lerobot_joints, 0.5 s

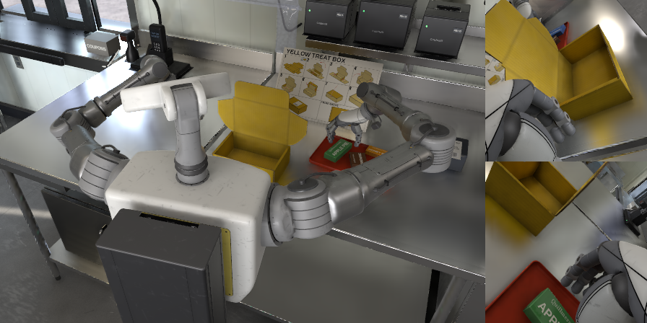R joints 75 63 -73 80 120 -56 -60, 731 -295 96, 13 -1 -99, 17 99 1, 73, tips 11 6 134, 25 96 136, 6 96 135, -11 96 131. L joints 52 59 -31 100 97 -79 -38, 662 266 146, 8 1 -100, -17 98 0, 37, tips 14 -24 134, 25 -77 135, 7 -78 135, -11 -78 131. Torso joints 733. Base. Camera -537 -280 973, 75 22 -62, 27 -96 -1
{"right_j1.pos": 74.6, "right_j2.pos": 63.1, "right_j3.pos": -72.9, "right_j4.pos": 80.1, "right_j5.pos": 120.4, "right_j6.pos": -56.1, "right_j7.pos": -60.4, "right_grip.pos": 71, "right_thumb_x.pos": 11.3, "right_thumb_y.pos": 6.2, "right_thumb_z.pos": 134.4, "right_index_x.pos": 25.2, "right_index_y.pos": 95.5, "right_index_z.pos": 135.7, "right_middle_x.pos": 6.4, "right_middle_y.pos": 95.6, "right_middle_z.pos": 135.2, "right_ring_x.pos": -11.3, "right_ring_y.pos": 96.4, "right_ring_z.pos": 131.2, "left_j1.pos": 51.5, "left_j2.pos": 58.9, "left_j3.pos": -30.8, "left_j4.pos": 99.6, "left_j5.pos": 97.0, "left_j6.pos": -78.6, "left_j7.pos": -38.1, "left_grip.pos": 36, "left_thumb_x.pos": 14.2, "left_thumb_y.pos": -24.1, "left_thumb_z.pos": 134.0, "left_index_x.pos": 24.8, "left_index_y.pos": -77.4, "left_index_z.pos": 135.1, "left_middle_x.pos": 6.7, "left_middle_y.pos": -77.5, "left_middle_z.pos": 135.0, "left_ring_x.pos": -11.0, "left_ring_y.pos": -78.3, "left_ring_z.pos": 130.9, "t1.pos": 733.4, "forward.pos": 0.0, "left.pos": 0.0, "turn_left.pos": 0.0}

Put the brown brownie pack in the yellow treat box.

{"right_j1.pos": 72.2, "right_j2.pos": 61.2, "right_j3.pos": -69.4, "right_j4.pos": 73.1, "right_j5.pos": 123.3, "right_j6.pos": -63.0, "right_j7.pos": -72.8, "right_grip.pos": 71, "right_thumb_x.pos": 11.1, "right_thumb_y.pos": 6.1, "right_thumb_z.pos": 134.4, "right_index_x.pos": 25.2, "right_index_y.pos": 95.7, "right_index_z.pos": 135.7, "right_middle_x.pos": 6.4, "right_middle_y.pos": 95.7, "right_middle_z.pos": 135.2, "right_ring_x.pos": -11.2, "right_ring_y.pos": 96.6, "right_ring_z.pos": 131.2, "left_j1.pos": 51.5, "left_j2.pos": 58.9, "left_j3.pos": -30.8, "left_j4.pos": 99.6, "left_j5.pos": 97.0, "left_j6.pos": -78.6, "left_j7.pos": -38.1, "left_grip.pos": 36, "left_thumb_x.pos": 14.1, "left_thumb_y.pos": -24.1, "left_thumb_z.pos": 134.0, "left_index_x.pos": 24.8, "left_index_y.pos": -77.9, "left_index_z.pos": 135.1, "left_middle_x.pos": 6.7, "left_middle_y.pos": -78.4, "left_middle_z.pos": 135.0, "left_ring_x.pos": -11.0, "left_ring_y.pos": -79.1, "left_ring_z.pos": 130.9, "t1.pos": 733.4, "forward.pos": 0.0, "left.pos": 0.0, "turn_left.pos": 0.0}
